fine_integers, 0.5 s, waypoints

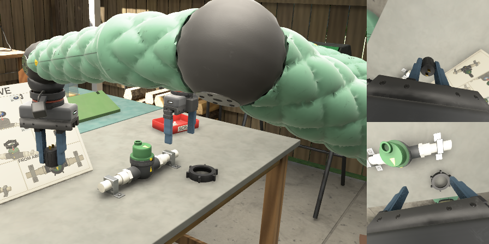R 701 223 135, 1 1 -100, 8 -100 -1, 106. L 749 614 168, 0 0 -100, 85 52 0, 30. Camera 38 1082 511, 58 -76 -30, -79 -61 3
70054,22283,13473,-31328,-1210,-100,10610,74947,61417,16758,-15364,-27396,18,2989

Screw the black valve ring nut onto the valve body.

64995,17432,8791,-31383,1307,-69,10609,74895,61476,16791,-15368,-27398,25,1615
